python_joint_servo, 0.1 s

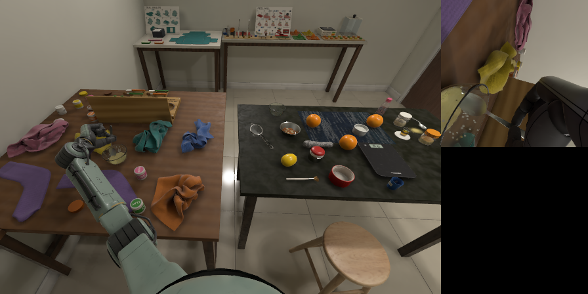R joints -46 45 66 -43 -52 -30, 764 481 109, 79 -42 -43, 49 87 4, 0, tips 22 45 129, 25 64 130, 8 53 80, -13 50 72. Torso joints 481. Base. Head 0 44. Camera 112 1 666, 72 0 -70, 0 -100 0
arm.servo_j([-0.804, 0.787, 1.147, -0.748, -0.912, -0.521])
arm.gripper.move(0.000)
arm.move_thumb(0.022, 0.045, 0.129)
arm.move_index(0.025, 0.064, 0.130)
arm.move_middle(0.008, 0.053, 0.080)
arm.move_ring(-0.013, 0.050, 0.072)
torso.move(0.481)
base.move(0.000, 0.000, 0.000)
head.move(0.001, 0.769)

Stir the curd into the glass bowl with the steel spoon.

arm.servo_j([-0.826, 0.752, 1.214, -0.750, -0.949, -0.530])
arm.move_thumb(0.024, 0.049, 0.127)
arm.move_index(0.025, 0.062, 0.129)
arm.move_middle(0.008, 0.053, 0.081)
arm.move_ring(-0.013, 0.049, 0.072)
